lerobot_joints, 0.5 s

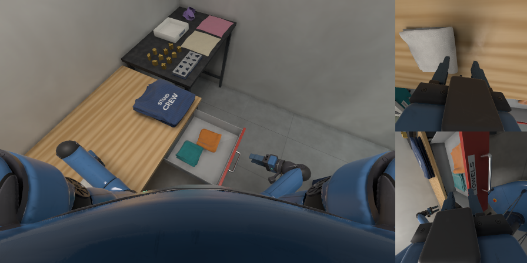R joints 57 -9 90 52 -104 -23, 342 -304 861, 46 70 -55, -26 -49 -83, 34. L joints 53 1 102 -7 -103 -4, 280 521 886, -9 8 -99, 77 -63 -12, 54. Torso joints 766. Base. Head 0 63. Camera 93 0 1672, 46 0 -89, 0 -100 0
{"right_j1.pos": 56.7, "right_j2.pos": -8.6, "right_j3.pos": 90.3, "right_j4.pos": 52.2, "right_j5.pos": -104.3, "right_j6.pos": -23.4, "right_grip.pos": 36, "left_j1.pos": 52.7, "left_j2.pos": 1.4, "left_j3.pos": 102.2, "left_j4.pos": -7.0, "left_j5.pos": -103.2, "left_j6.pos": -3.9, "left_grip.pos": 57, "t1.pos": 766.5, "forward.pos": 0.0, "left.pos": 0.0, "turn_left.pos": 0.0, "pan.pos": 0.1, "tilt.pos": 62.9}

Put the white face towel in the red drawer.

{"right_j1.pos": 56.7, "right_j2.pos": -8.5, "right_j3.pos": 90.3, "right_j4.pos": 52.2, "right_j5.pos": -104.3, "right_j6.pos": -23.4, "right_grip.pos": 36, "left_j1.pos": 58.8, "left_j2.pos": 1.4, "left_j3.pos": 100.2, "left_j4.pos": -8.3, "left_j5.pos": -101.8, "left_j6.pos": -0.6, "left_grip.pos": 57, "t1.pos": 766.5, "forward.pos": 0.1, "left.pos": 0.0, "turn_left.pos": 0.0, "pan.pos": 0.1, "tilt.pos": 62.9}
